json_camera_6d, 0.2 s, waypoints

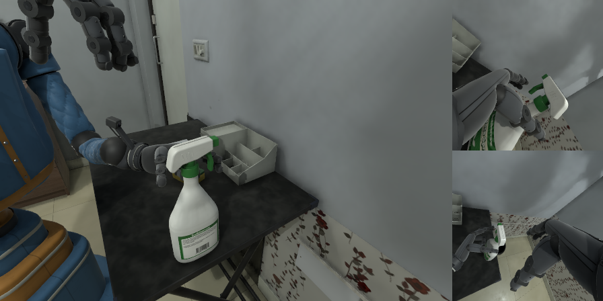R -175 -115 261, 0 88 48, 98 10 -18, 96, tips 17 -13 122, 29 106 123, 6 107 125, -18 107 121. L -68 41 427, 55 41 -73, -84 24 -49, 96, tips 17 13 122, 29 -106 123, 6 -107 125, -13 -40 67. Camera 1178, 0 -88 -48
{"right": {"position": [-0.175, -0.115, 0.261], "rotation": [0.211, -0.471, 0.856, 0.977, 0.103, -0.184], "gripper": 0.096, "thumb": [0.017, -0.013, 0.122], "index": [0.029, 0.106, 0.123], "middle": [0.006, 0.107, 0.125], "ring": [-0.018, 0.107, 0.121]}, "left": {"position": [-0.068, 0.041, 0.427], "rotation": [0.019, -0.881, -0.473, -0.837, 0.244, -0.490], "gripper": 0.096, "thumb": [0.017, 0.013, 0.122], "index": [0.029, -0.106, 0.123], "middle": [0.006, -0.107, 0.125], "ring": [-0.013, -0.040, 0.067]}}

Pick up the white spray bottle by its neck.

{"right": {"position": [-0.176, -0.115, 0.262], "rotation": [0.212, -0.469, 0.858, 0.977, 0.105, -0.184], "gripper": 0.096, "thumb": [0.017, -0.013, 0.122], "index": [0.029, 0.106, 0.124], "middle": [0.006, 0.107, 0.125], "ring": [-0.018, 0.107, 0.121]}, "left": {"position": [-0.061, 0.046, 0.419], "rotation": [0.021, -0.880, -0.474, -0.837, 0.244, -0.490], "gripper": 0.096, "thumb": [0.017, 0.013, 0.122], "index": [0.029, -0.106, 0.123], "middle": [0.006, -0.107, 0.125], "ring": [-0.013, -0.040, 0.068]}}
